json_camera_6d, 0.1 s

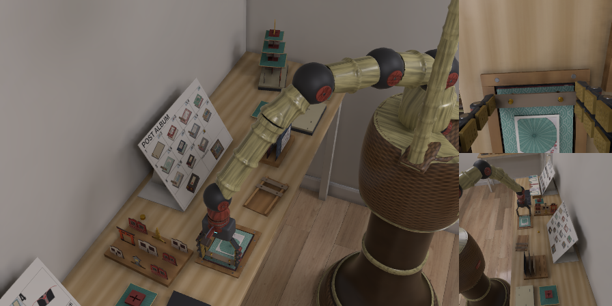R -29 329 1737, 2 74 68, -91 -27 32, 103. Base. Camera 1447, -1 -74 -67
{"arm": {"position": [-0.029, 0.329, 1.737], "rotation": [-0.419, 0.619, -0.664, -0.908, -0.271, 0.320], "gripper": 0.103}, "base": [0.000, 0.000, 0.000]}

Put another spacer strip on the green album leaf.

{"arm": {"position": [-0.029, 0.333, 1.741], "rotation": [-0.419, 0.619, -0.664, -0.908, -0.272, 0.320], "gripper": 0.090}, "base": [0.000, 0.000, 0.000]}
